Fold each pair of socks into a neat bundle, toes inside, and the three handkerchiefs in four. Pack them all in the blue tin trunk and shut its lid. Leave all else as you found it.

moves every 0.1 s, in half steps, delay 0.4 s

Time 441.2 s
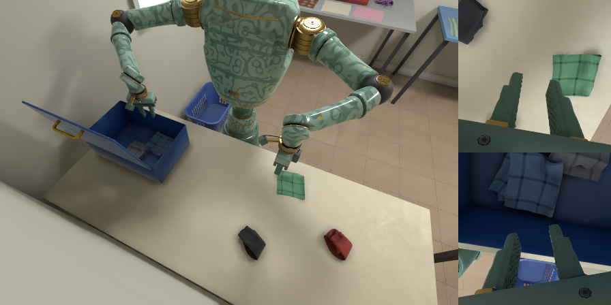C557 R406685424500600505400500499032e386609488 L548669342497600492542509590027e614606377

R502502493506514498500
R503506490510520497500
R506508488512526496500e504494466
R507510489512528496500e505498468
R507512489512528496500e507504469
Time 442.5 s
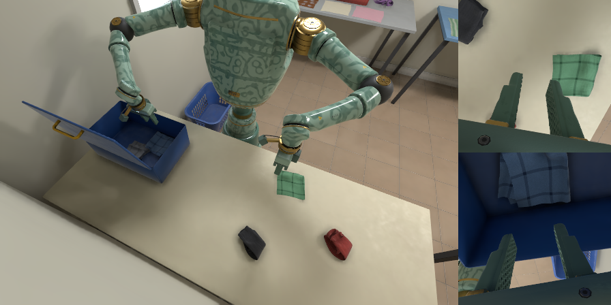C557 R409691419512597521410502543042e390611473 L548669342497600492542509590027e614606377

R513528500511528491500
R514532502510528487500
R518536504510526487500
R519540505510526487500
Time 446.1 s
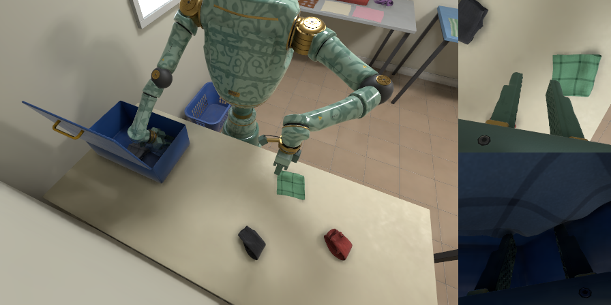C557 R426735423563571532458496590042e424649450 L547669342497600492542509590027e614606377

Re454512528 L500530500e502544499
Re460512524 L501530502e502544499
Re466512519 L501528502e502542499
Re475510514 L500526500e502536499
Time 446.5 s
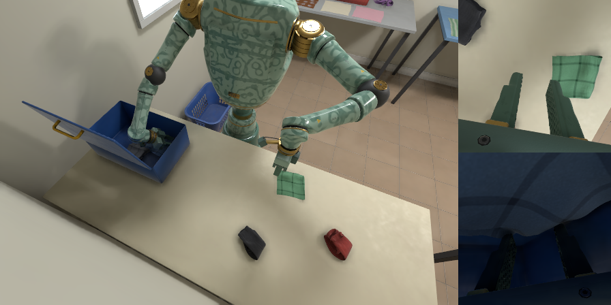C557 R426735423562571533457496590042e413650457 L547673342497600492542509590027e614614377

R501500502e483508508 L500518500e500528500
Re491506505 L500510500e500520500
L501504502e500512500
hold
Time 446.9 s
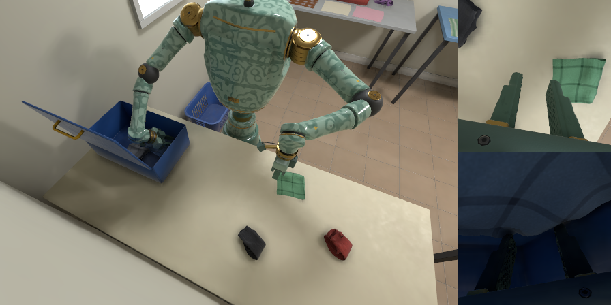C557 R426735423562571532457496590042e405653461 L548679342497600492542509590027e614622377

hold
hold
hold
R500504500
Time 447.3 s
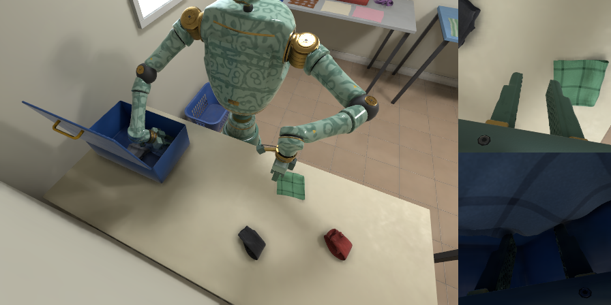C557 R426735423562571532458496590042e404653462 L547681342497600492542509590027e614625377

R500506500
R500506500
R500506500
R500506500502500499500
R500504500
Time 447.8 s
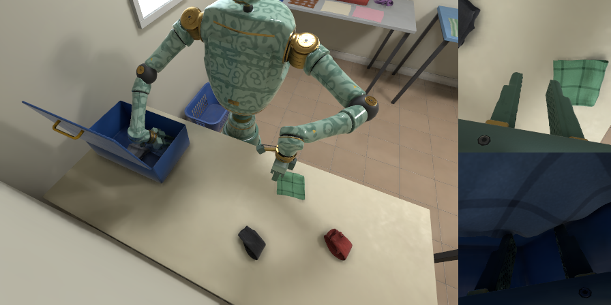C557 R426736423563571533457496590042e404654462 L548681342497600492542509590027e614625377

hold
R500506500
hold
hold
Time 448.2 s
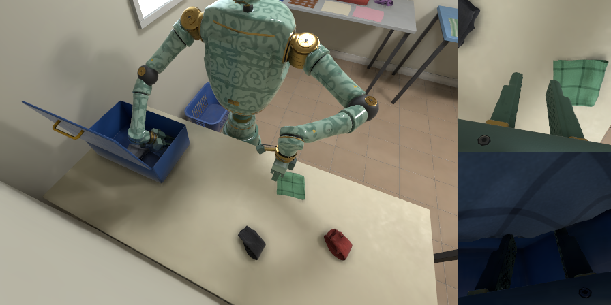C557 R426736423563570533457496590042e406655460 L548681342497600492542509590027e614625377

hold
R498504504500502503497
R498504507
R496504511501500502497
R495504514
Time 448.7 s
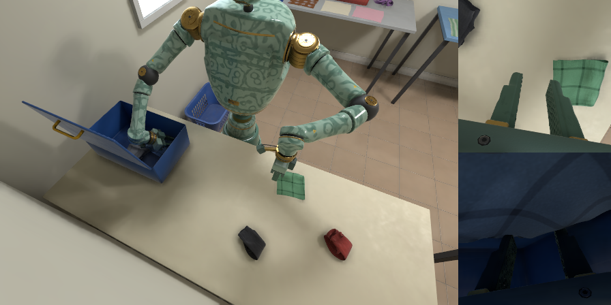C557 R426737423564570533457496590042e406655460 L548681342497600492542509590027e614625377

R494504515501500502497
R493504513
R496504511501500502497
hold
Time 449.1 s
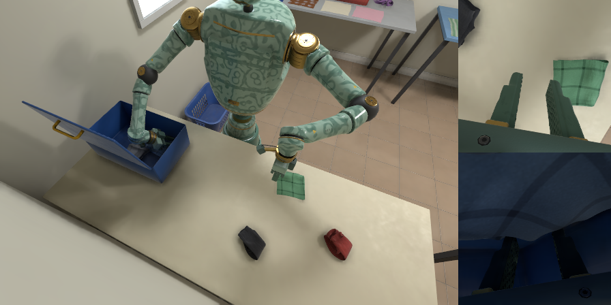C557 R426736423564570532458496591037e405654462 L548682342497600492542509590027e614625377

R498504507501498502497
hold
R498504507501500502497
hold
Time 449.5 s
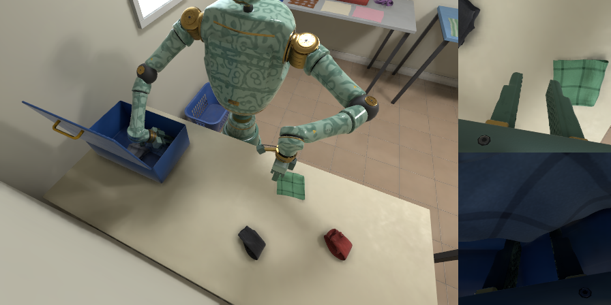C557 R425736425564570532458497591032e404654463 L548682342497600492542509590027e614625377

R499504506501500502497
hold
R498504504501498502497
R498504507503498500505
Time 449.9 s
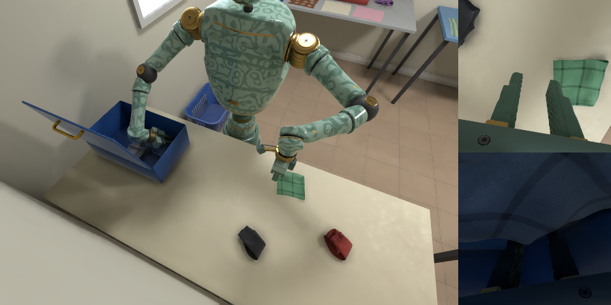C557 R425736425564570532458497591027e404654463 L548682342497600492542509590027e614625377

R498504507504500502500
R498504507505500503500
R498504507509500505497
R497502510512500506500
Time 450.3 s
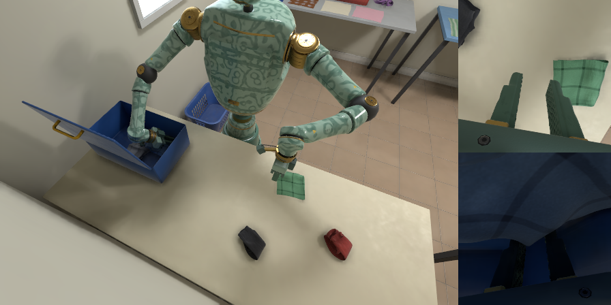C557 R425736425563570532458497590022e404654463 L548682342497600492542509590027e614625377

R496502511513500507500
R495500509511500507500
R496496508
R497492505
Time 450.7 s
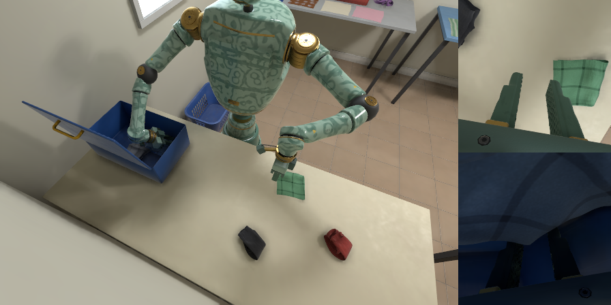C557 R425736425562570535458492590027e404654462 L548682342497600492542509590027e614625377

R498486501501498502503
R500482500498498501500
R498478497494498502500
R492474493492498503500
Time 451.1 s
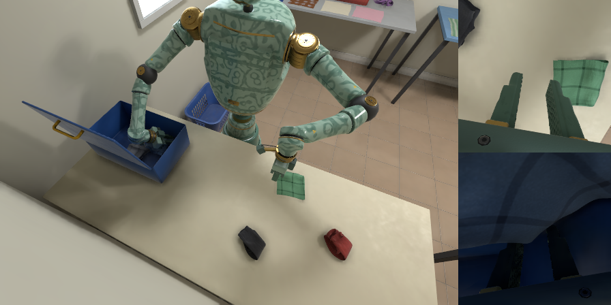C557 R424736427560570539458486590027e404654461 L547682342497600492542509590027e614625377

R491468489492496503500
R491468489492496503500
R491472489494496502500
R492478493496498501500
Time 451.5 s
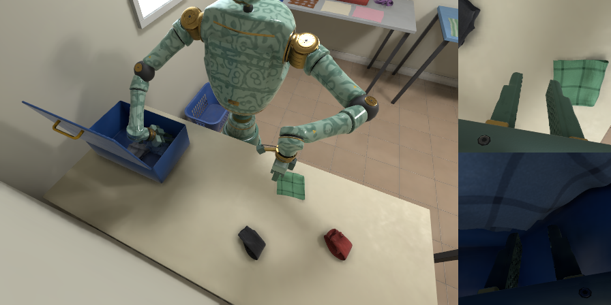C557 R424732426559572538457487589030e402651463 L548682342497600492542509590027e614625377

hold
R499494498
R500498500
hold
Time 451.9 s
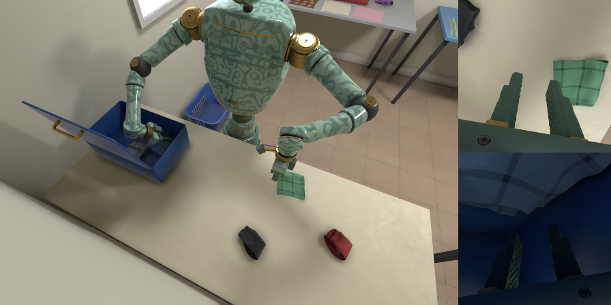C557 R421725424556575536455491589030e398646465 L548682342497600492542509590027e614625377

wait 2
R496486498495494504500
R491470495492486506500
R485454491489480511500
R483446491487476513500
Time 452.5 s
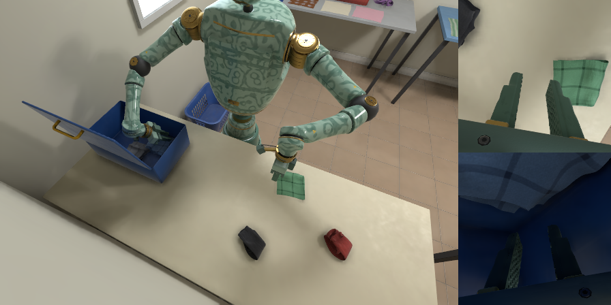C557 R421725423556575536455491589030e398646465 L548682342497600492542509590027e614625377

R483442491485474514500
R485444491485474514500
R490448490484474512500
R493452491484474512500
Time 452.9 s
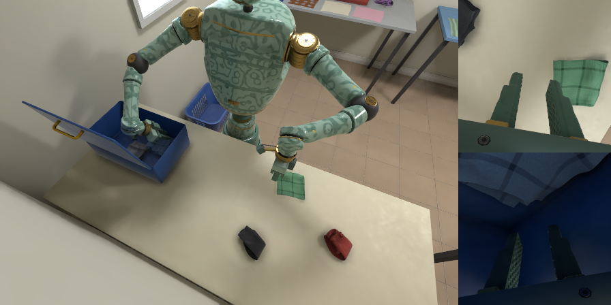C557 R419719422549579536448493585030e396642467 L548682342497600492542509590027e614625377

R497456492486472508500
R499458496491468505500
R503458495491468502500
R505460494491468502500
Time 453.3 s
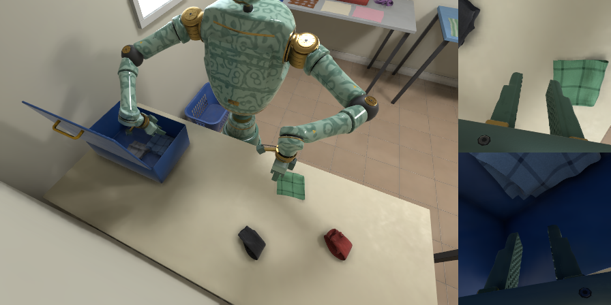C557 R416706420532588534431497573030e391633469 L548682342497600492542509590027e614625377

R509462495490468503500
R513462495490466503500
R515464493491466502500
R517468492491468502500
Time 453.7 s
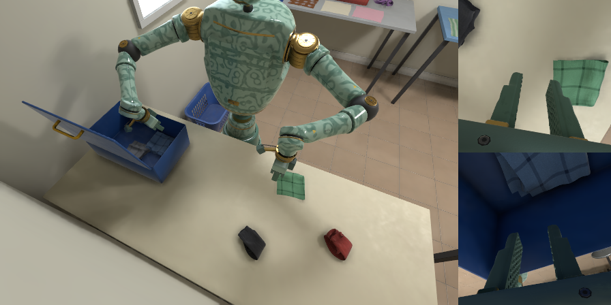C557 R416699419522592533419499558030e390630469 L548682342497600492542509590027e614625377

R522470493490468503500
R525470493490468503500
R528472493491468502500
R529478492491470502500
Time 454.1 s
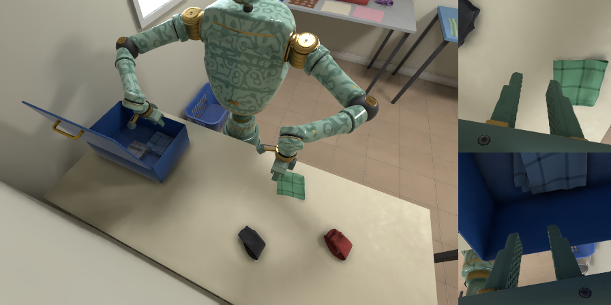C557 R418691417513595530407501537030e390627469 L548682342497600492542509590027e614625377

R525484493491474502500
R518488496494482502500
R510494500
R504498502500498500500
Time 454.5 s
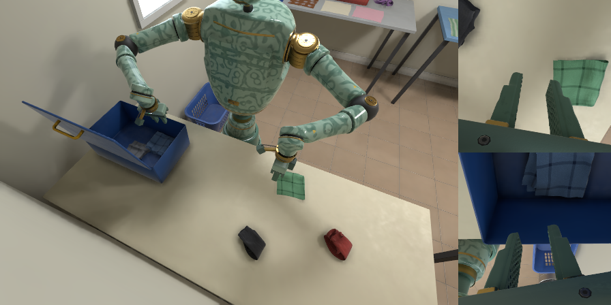C557 R423685415504597525401501514030e390625467 L548682342497600492542509590027e614625377

R501500502
hold
hold
B500504500
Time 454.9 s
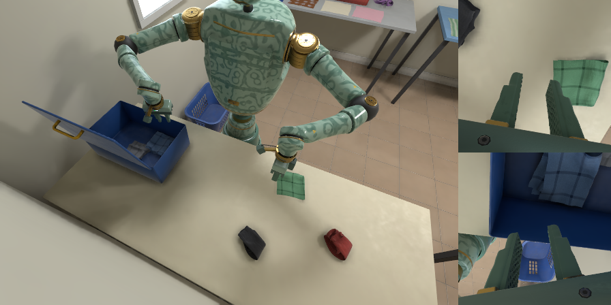C557 R427682414500598521400500500030e391624465 L548682342497600492542509590027e614625377

B500512500
B500521500
B500528500
L504500499 B500536500
B500542501
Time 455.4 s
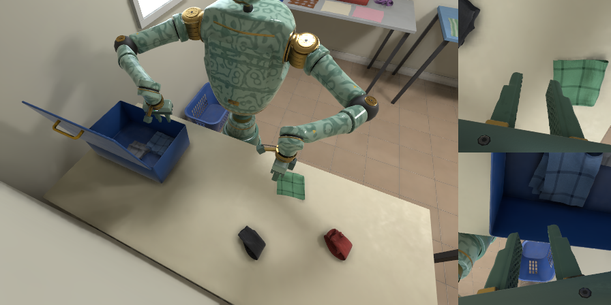C557 R427682414500598521400500500030e391624465 L548681342497600492542509590027e615625377

B500547501
B500551500
B500555500
B500557500
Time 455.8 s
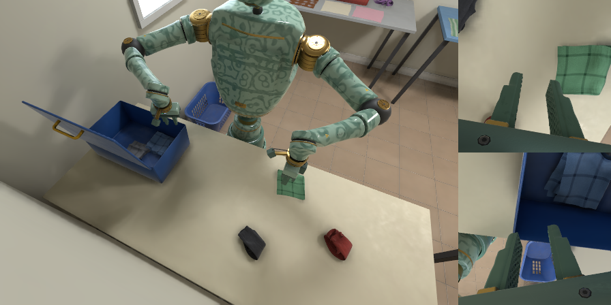C557 R437682409500598521400500500030e401624460 L558681337497600492542509590027e625625372

B500557501
B500556501
B500553500
B500549500
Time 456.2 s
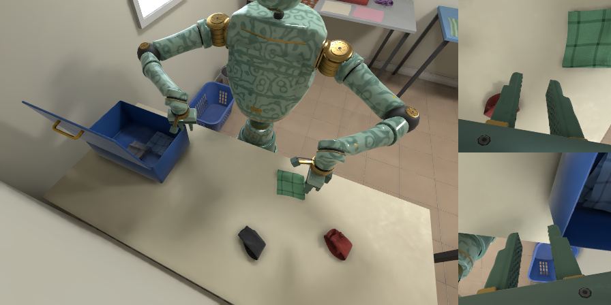C557 R457682400500598521400500500030e421624451 L578681328497600492542509590027e644625363

B500545500
B500539501
B500532500
B500524500
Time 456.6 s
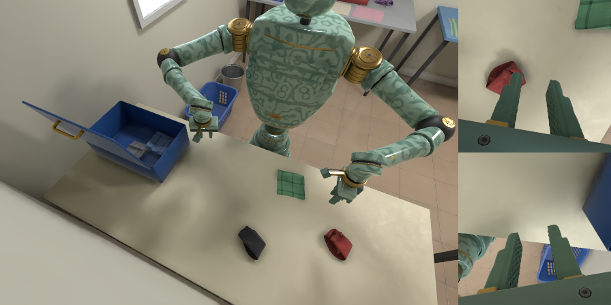C557 R481682389500598521400500500030e447624439 L602682317497600492542509590027e671625351

B500516500
B500507500
hold
hold
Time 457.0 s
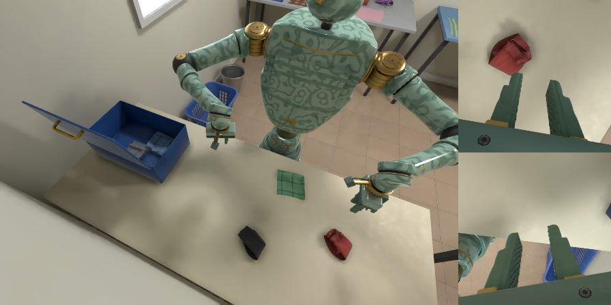C557 R494682383500598521400500500030e457624434 L615682311497600492542509590027e681625347

R510506500500492500520 L498502501500502500540
R528514496500484500500 L502506499502504499540
R542522495500478500500 L502510496503506498540
R548528493500472500500 L501512494503508498540
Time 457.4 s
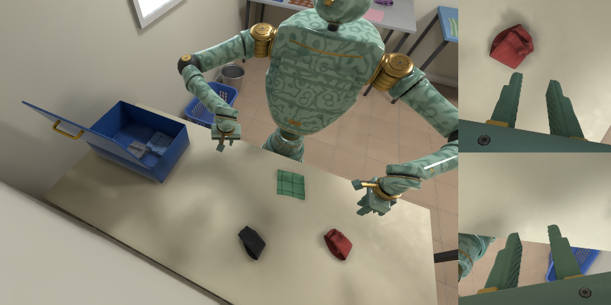C557 R498682381500598521400500500030e461624432 L618681309497600492542509590027e685625345

R553530494500468500500 L498514494503508500539
R557530491500468500500 L499516493503508500500
R559530492500470500500 L501518492503510498500
R559532492499470498500 L501520492503510498500
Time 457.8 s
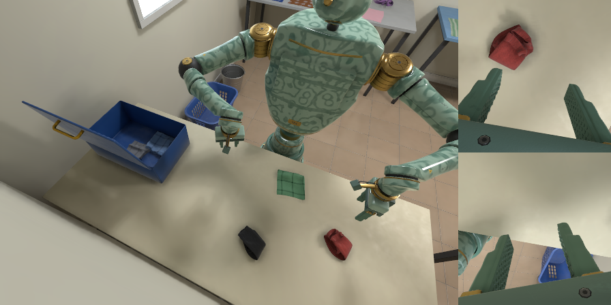C557 R504686380497598521401500487050e464628427 L618683309498600494545507589083e684626344

R559530492497468500500 L498520491503508498500
R562530492500468500500e541536465 L500520490503508498500
R564530491500468500500 L500522490503508498500
R565532490500470500500 L500524490502510499500
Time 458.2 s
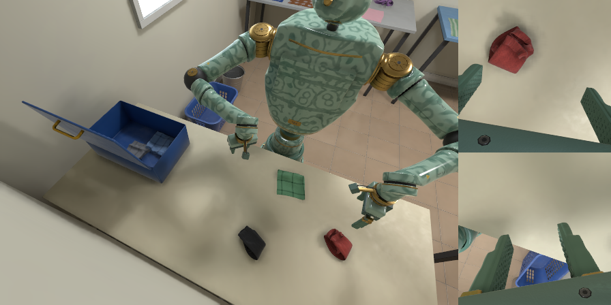C557 R516692378492598520406500465050e470633418 L618687307498600496551504586108e682628343

R565532490499470498500 L500524490502510499500
R567530491499470498500 L499522488502512499500
R571528493499472498500 L499524486500514500500
R574528491498474501500e562532469 L501526484500514500500
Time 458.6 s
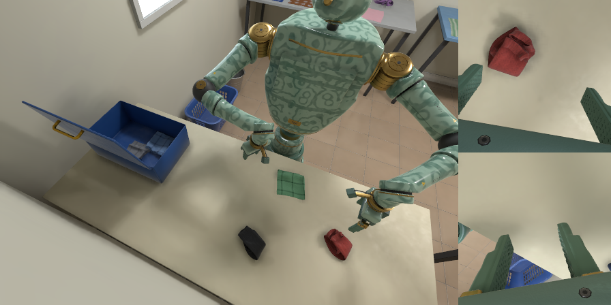C557 R529699376488598518417500444050e480640410 L618692305500600499556501583108e679630342

R577528491498474501500e567534473 L501530484500516500500
R578526490500472500500 L499532483498516501500
R579528491499472498500 L501532482498516501500
R578530493499474498500 L501534482498516501500
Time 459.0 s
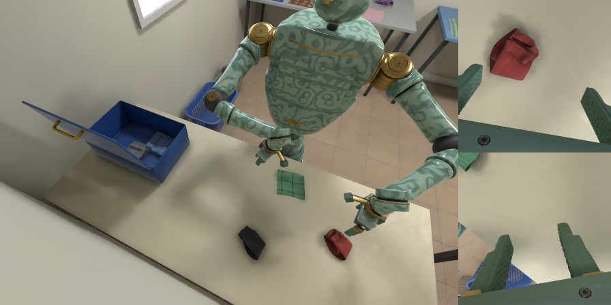C557 R541705374486598515429501429050e489645405 L618696302500600500563500578108e677632342

R573534493499474498500 L502538480500516500500
R571536493500474500500 L500542480500514500500
R568542496498476501500e571534506 L500544477498514501500
R560546499497478500500 L498548478498514501500
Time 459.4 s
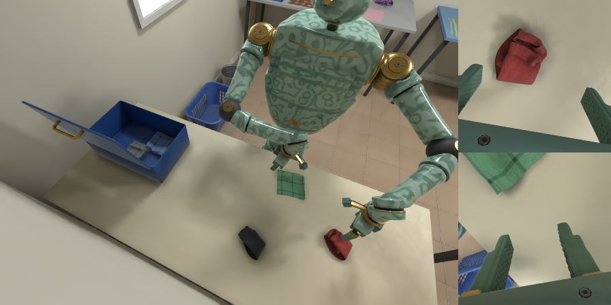C557 R560712372482598512447500415050e507652398 L618704298500600500572500569108e673637342

R546542500499484498500 L499540483497512500500
R528532501499490498500 L499530488499510498500
R514516502499494498500 L499516493
hold
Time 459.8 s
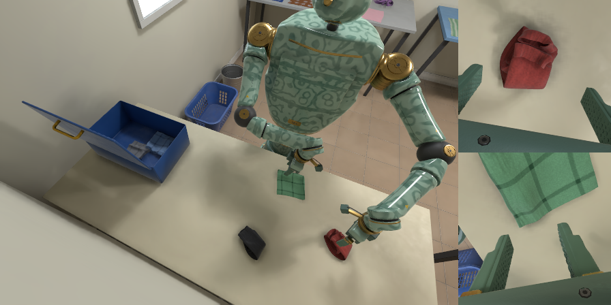C557 R575720370480598508463500407050e523659398 L618713293500600500580500561108e668642341

R500500500
hold
L500500500
R500508503498500501500 L500510503
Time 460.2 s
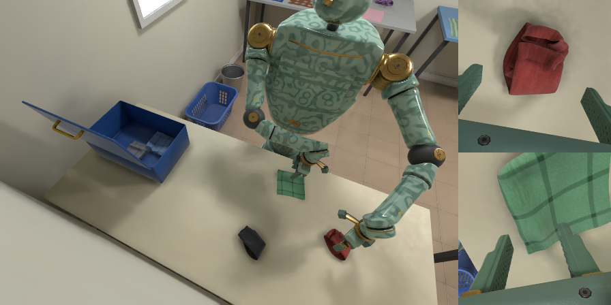C557 R580726370480598507469500405050e527661399 L618719291500600500583500556108e665644341

R504516505 L498522504
R505522506496500501500 L501536504
R505526506494500502500 L501542504
R502528506494500502500 L498540504
R502524503496500501500 L500536503
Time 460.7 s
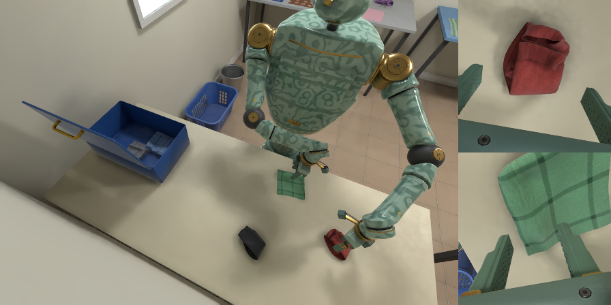C557 R580727370480598506470500405050e528662400 L618720291500600500583500556108e664645342

R500520500 L501532502
R501520502 L498528501
R500518500 L500526500
R500514500 L500524503
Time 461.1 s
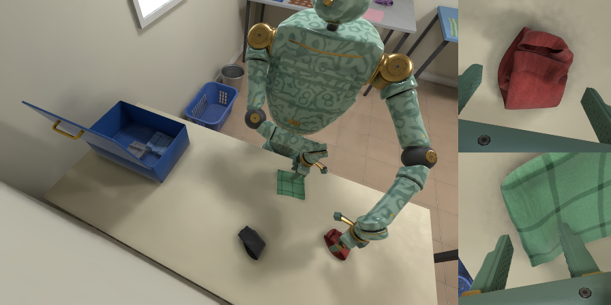C557 R581733371479598503470496405050e529664402 L618729291500600500583500556108e661649343

R500512500 L501520502
R501512502 L500516500
R501508502 L500510500
R500504500 L498506501
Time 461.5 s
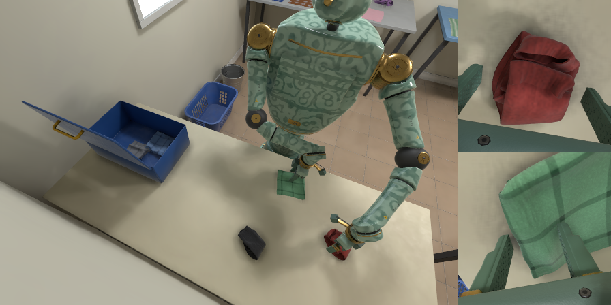C557 R581737371479598502469496405050e531665403 L618734291500600500583500556108e658651344

hold
hold
hold
hold
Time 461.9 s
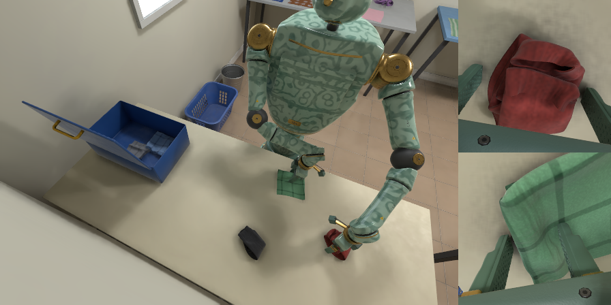C557 R581739371479598502470496405050e531666403 L618738291500600500583500556108e656653344

R499502498498500501497 L502500499500500500497
R498504494
R497504492497500500497 L500500500500500500497
R497504490
R496504488497502500497 L500500500500500500497
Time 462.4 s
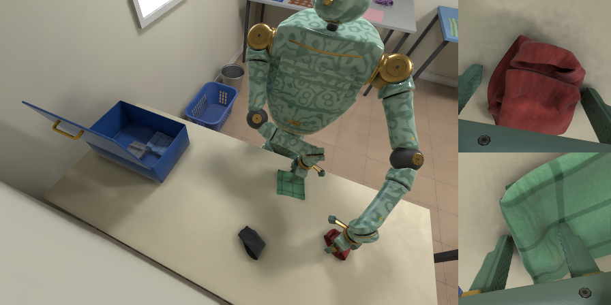C557 R581739371479598502470496405050e532666403 L618738291500600500583500556108e656653344

R495504487
R495504487498502501497 L500500500500500500497
R495504487
R494502489498500501497 L500500500500500500497
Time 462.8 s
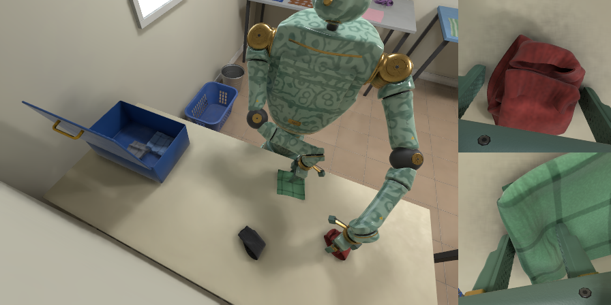C557 R581739370480598502470496405043e532666403 L618738292500600500583500556099e656653344

R495502491
R498502494497500500497 L500500500500500500497
hold
R499502498498502501497 L500498500500500500497
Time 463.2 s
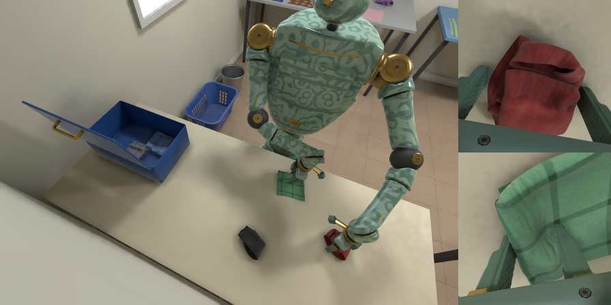C557 R580739368479598503469496405037e532665403 L618739292500600500583500556093e656653344

hold
R498502501500500500497 L500500500500500500497
L500500500
R498502501500500500497 L500500500500500500497
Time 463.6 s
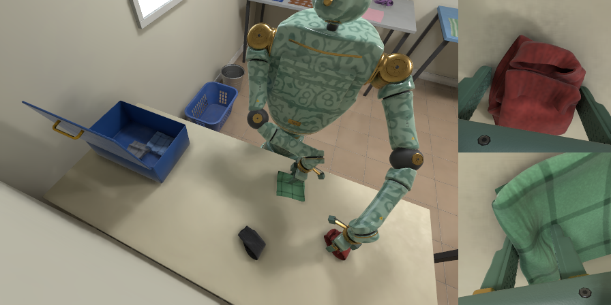C557 R580739367479598502470495405032e532665403 L618739291500600500583500556087e656653344

hold
R498502501500500500497 L500498500500500500497
hold
R498502501500500500497 L500498500500500500497
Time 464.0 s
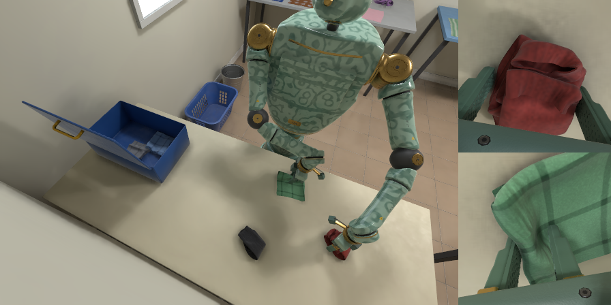C557 R580739367479598502470495405027e532665403 L618739291500600500583500556081e656653344

R500502503500500500490
R500502503500500500490 L501500502500500500497
R500502500500500500493
R500502500502500499493 L498500501500500500497
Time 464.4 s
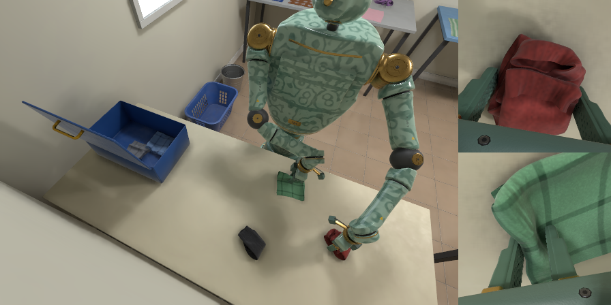C557 R580739367479598501470495405021e532665403 L618738291500600500583500556075e656653344

R498502501502500499494
R498502501501502502494 L500498500500500500497
R498502501501502502494
R498502501500500500500 L500500500500500500497
